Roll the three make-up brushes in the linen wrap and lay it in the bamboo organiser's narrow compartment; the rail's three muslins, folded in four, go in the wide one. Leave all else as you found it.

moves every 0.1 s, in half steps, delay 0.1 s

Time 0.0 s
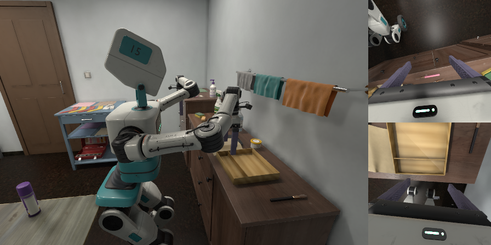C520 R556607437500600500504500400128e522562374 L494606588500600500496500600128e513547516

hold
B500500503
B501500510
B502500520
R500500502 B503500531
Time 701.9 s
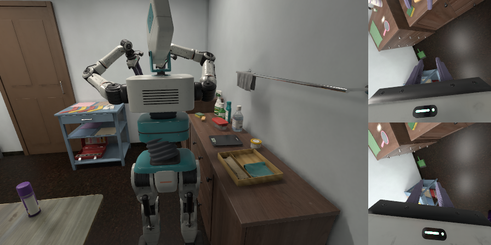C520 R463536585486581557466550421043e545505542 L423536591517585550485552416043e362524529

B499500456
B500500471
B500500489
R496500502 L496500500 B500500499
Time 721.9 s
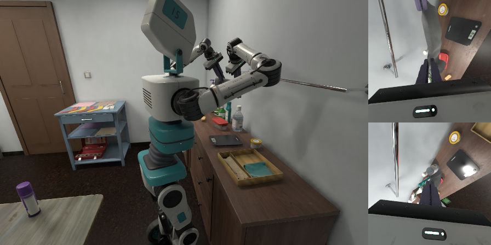C520 R586542520528576558428557461003e581517412 L568541553550582527427557461009e486520581

R503558488494490503500 L488558479496490504500
R503558488494490503500 L490560479496490504500
R503558488496490504500 L492562481496492504500
R505556489498490504500 L494560481496492504500
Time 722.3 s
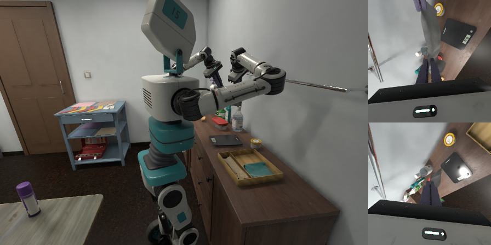C520 R587555517522579557429553453003e584525408 L566554549546584528429554454009e488524582

R505558489496490504500 L496560481496490504500
R507556491496492504500 L498558482496490504500
R505542494496494502500 L498544486496494504500
R504526496498496502500 L499530490498496502500
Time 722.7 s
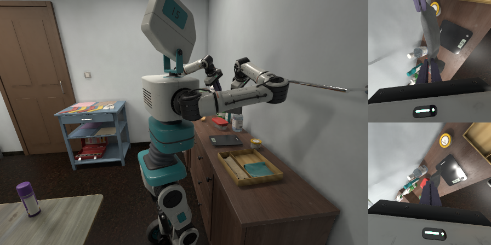C520 R589566515517581556431550447003e586531405 L565566545542586528431550447009e491529582

R502512498 L500514496
R500504498
hold
hold
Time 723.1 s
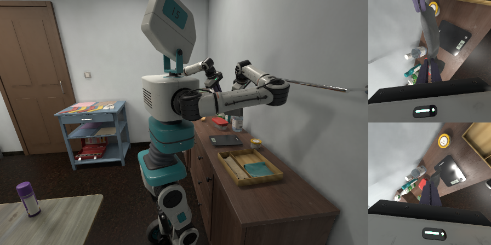C520 R589568515516581556432550447003e586532405 L565568545541586528432550447009e491529581

hold
hold
hold
hold
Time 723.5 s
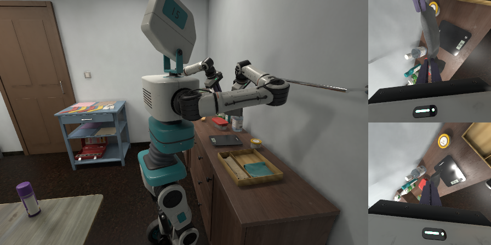C520 R589568515516581556432550447003e586532405 L565568545541587528432550447009e491529581

hold
hold
B500500498
B500500489
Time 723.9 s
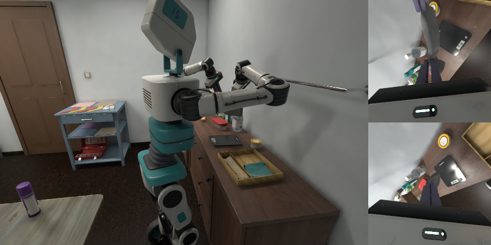C520 R589568515516581556431550447003e586532405 L566568544541586528432550447009e492529581

B500500476
L500500496 B500500462
R502500496 B500500450
B500500440
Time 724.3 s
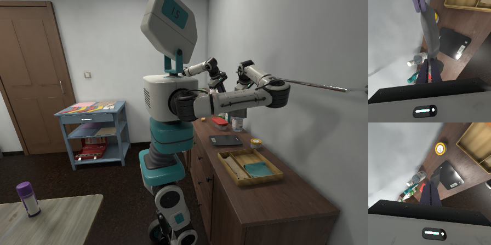C520 R595568501522581554426550455003e580532393 L575568534544587523426550455009e506529578

L502500498 B500500433
B500500429
B500500429
B500500432
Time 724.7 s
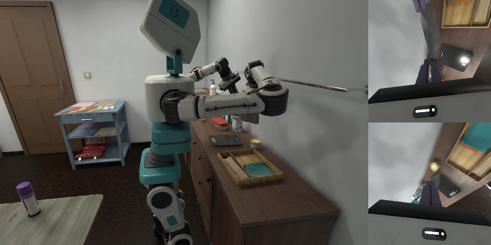C520 R603568474533581548418550472003e565532371 L591568509548587514418550472009e533529568

B500500437
B500500444
B500500455
L500500502 B500500468
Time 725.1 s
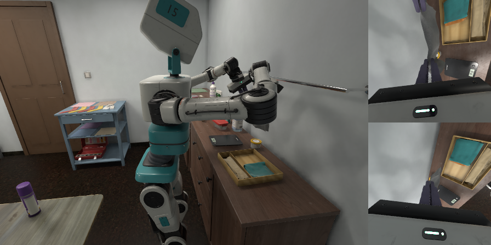C520 R605568451541581542414550486003e549532356 L599568488550587505415550486009e552529556

R500500502 B500500482
L500500504
R500500504
hold
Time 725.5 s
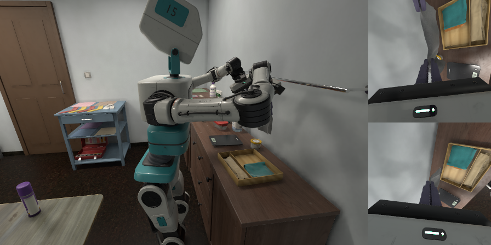C520 R605568447542581540414550489003e546532354 L600568484550586503414550489009e555529554

hold
hold
hold
hold
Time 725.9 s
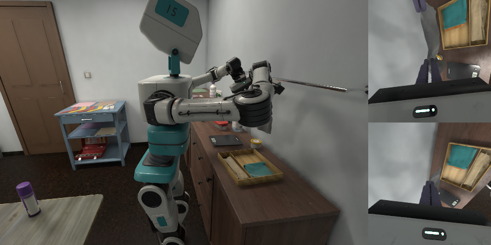C520 R605568447542581540414550489003e546532354 L600568484550586503414550489009e555529554

hold
hold
hold
hold
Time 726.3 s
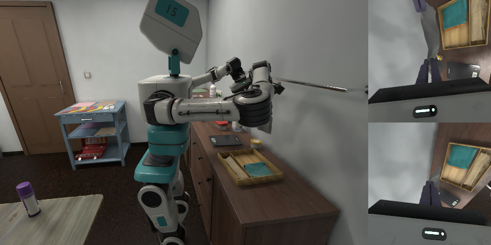C520 R605568447542581540414550489003e546532354 L600568484550586503414550489009e555529554

hold
hold
hold
hold
hold
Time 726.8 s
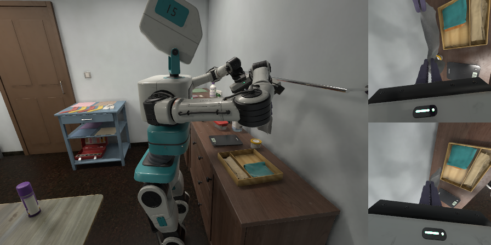C520 R605568447542581540414550489003e546532354 L600568484550586503414550489009e555529554

hold
R506516499 L504516498
R514534500500498502500 L510534497498498502500
R522546498498496504500 L516548498498496504500
R526552499498496504500 L518554498498496504500
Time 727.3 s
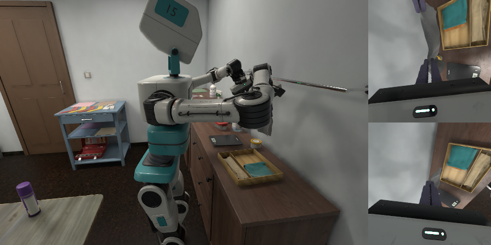C520 R607573447540582540414549488003e547536355 L601573484549587503414549488009e556533554

R528554499500496502500 L520556498496496504500
R528554499500496502500 L520556498
R526554499498496502500 L522556498498496502500
R528554499498496502500 L524554499498496504500
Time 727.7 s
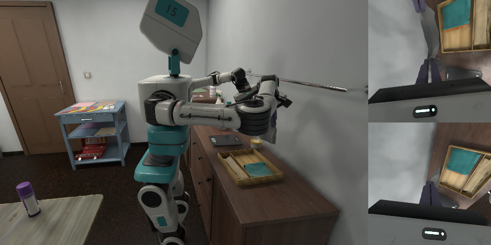C520 R613585447537584541413546484003e549542357 L606586484547588503413547484009e557539553

R530554499500498504500 L527552497498498504500
R530554499499500506500 L528552497498500504500
R530552499500500504500 L530552499498500504500
R530552499498500504500 L530550499498500504500
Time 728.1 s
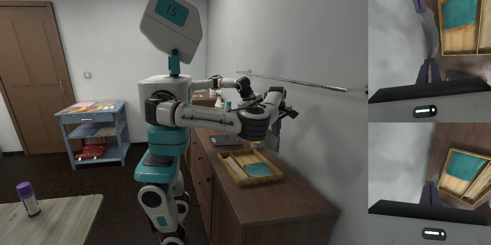C520 R620597447533585540411543482003e550548362 L612598483543590502412543482009e558544552

R530554501498500504500 L530552501500502504500
R528552503 L526550503
R520540502 L518540502498500500500
R510526503 L510524501
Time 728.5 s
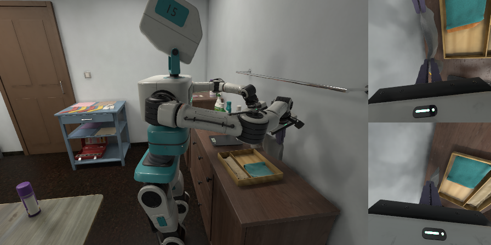C520 R626609447531586540411541481003e552553367 L618609484541591501410541482009e558549550

R504512502 L504512502
hold
hold
hold
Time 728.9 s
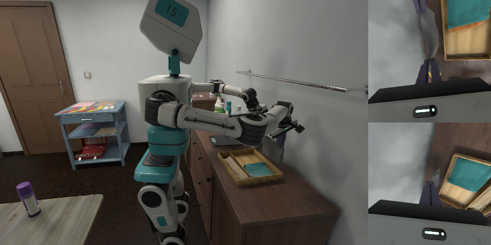C520 R627611447532586539411541482003e552553368 L619611484541591501411541482009e558550551

hold
hold
hold
hold
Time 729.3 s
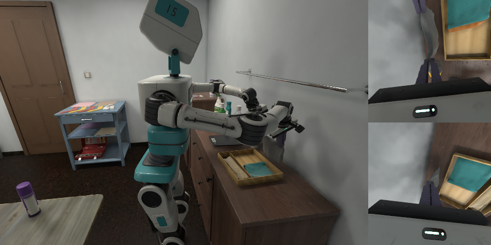C520 R627611447532586540411541482003e552553368 L619611484541591501411541482009e558550551

hold
hold
hold
hold
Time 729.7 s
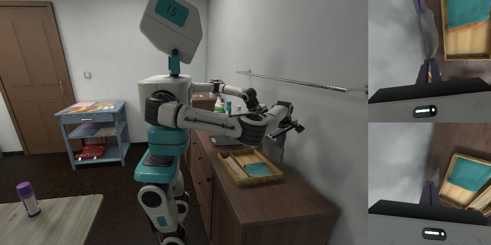C520 R627611447532586540411541482003e552553368 L619611484541591501411541482009e558550551

hold
hold
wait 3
R500502500
R496508500 L496508498
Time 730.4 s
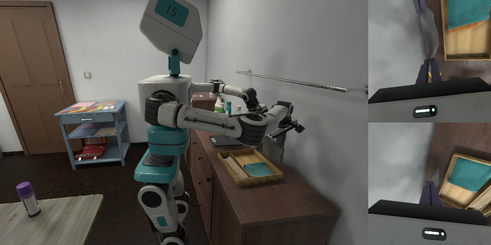C520 R627611447532586540411541482003e552553368 L619611484541591501411541482009e558550551

R490514497 L490516497
R482518496 L480520496
R476518495 L474520495
R473514493500500502500 L472516495
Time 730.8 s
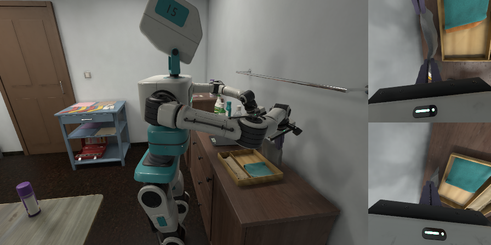C520 R623615447532586540411541482003e551555365 L615615483542591501411541482009e558552551

R469510492 L470514495e498500504
R469508492 L468514494
R468506494 L468512494
R470510495 L470516495502500502500
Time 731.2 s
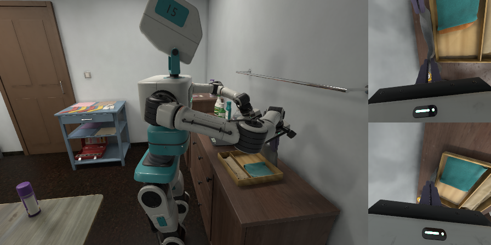C520 R616617445531586540411541482003e549556360 L609618482542591501411541482009e557552552

R470514495500500502500 L472520495
R472518495 L473522493500500502500
R474520495500500502500 L472522495
R474520495500500502500 L474524495500500502500
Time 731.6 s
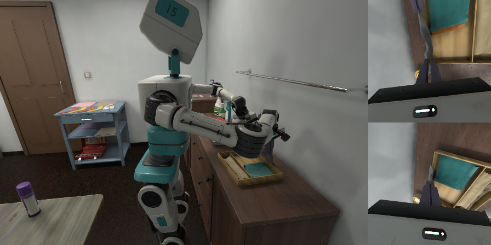C520 R610620444531587539410540482003e546558356 L602623480540591501410540482009e557555552

R474520495500500502500 L476524495500500502500
R475520493500500502500 L474524495
R474520495 L474524495500500502500
R474520495500500502500 L476524495
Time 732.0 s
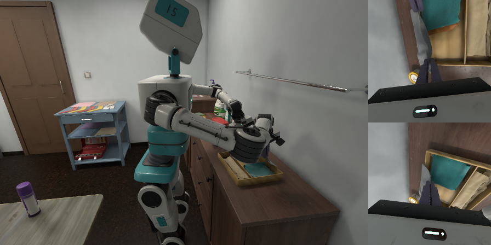C520 R604625443530587539410539482003e544560353 L597628479539592501410539482009e556558552

R475522493 L476524495500500502500
R476522495500500502500 L476524495
R476522497500500502500 L477526493500500502500
R476522495500500504500 L476528495
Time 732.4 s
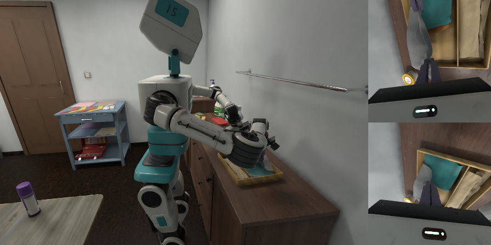C520 R599630442529587539409538482003e542562351 L592634478538592501409538481009e556561551

R477524493 L476526495498500502500
R476524495500500504500 L478526496498500504500
R476524495 L478526496
R478522496498500502500 L477524493500500504500
